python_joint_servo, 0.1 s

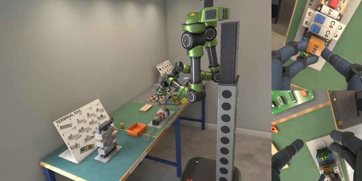R joints -30 -18 134 -28 -86 -140, 360 -117 183, 0 0 -100, -97 26 0, 45, tips 0 -31 146, 12 31 147, -12 30 147. L joints -35 -9 114 -29 -84 -132, 391 67 105, -10 4 -99, 95 30 -8, 10, tips 0 15 144, 12 -21 147, -12 -4 142. Torso joints 737. Base. Camera -264 1555 779, 50 -81 -31, -86 -49 -10
right.servo_j([-0.531, -0.317, 2.339, -0.480, -1.501, -2.444])
right.gripper.move(0.045)
right.move_thumb(0.000, -0.031, 0.146)
right.move_index(0.012, 0.031, 0.147)
right.move_middle(-0.012, 0.030, 0.147)
left.servo_j([-0.607, -0.152, 1.981, -0.514, -1.474, -2.303])
left.gripper.move(0.010)
left.move_thumb(0.000, 0.015, 0.144)
left.move_index(0.012, -0.021, 0.147)
left.move_middle(-0.012, -0.004, 0.142)
torso.move(0.737)
base.move(0.000, 0.000, 0.000)

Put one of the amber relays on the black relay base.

right.move_thumb(0.000, -0.032, 0.145)
right.move_middle(-0.012, 0.029, 0.146)
left.servo_j([-0.601, -0.164, 1.921, -0.515, -1.408, -2.273])
left.gripper.move(0.000)
left.move_thumb(0.000, -0.003, 0.136)
left.move_index(0.012, 0.009, 0.133)
left.move_middle(-0.012, 0.000, 0.140)
